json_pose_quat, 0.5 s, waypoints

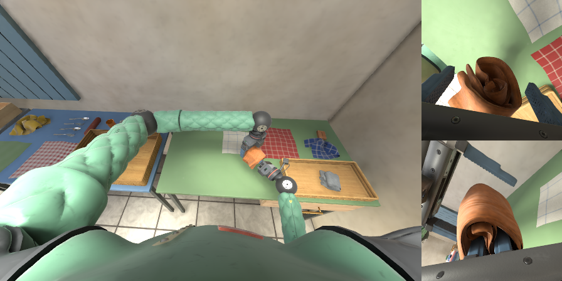R 535 -229 1030, 83 56 -3, 37 -58 -72, 8. L 557 -216 1040, -2 -1 -100, 56 -83 0, 110. Base. Head 0 52. Camera 135 -3 1669, 61 0 -79, 0 -100 0
{"right": {"position": [0.535, -0.229, 1.030], "rotation": [0.449, -0.713, 0.077, -0.533], "gripper": 0.008}, "left": {"position": [0.557, -0.216, 1.040], "rotation": [0.004, 0.956, 0.292, -0.012], "gripper": 0.110}, "base": [0.000, 0.000, 0.000], "head": [0.000, 0.907]}

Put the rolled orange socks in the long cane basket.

{"right": {"position": [0.535, -0.229, 1.029], "rotation": [0.450, -0.713, 0.078, -0.532], "gripper": 0.007}, "left": {"position": [0.557, -0.216, 1.011], "rotation": [0.004, 0.957, 0.291, -0.012]}}
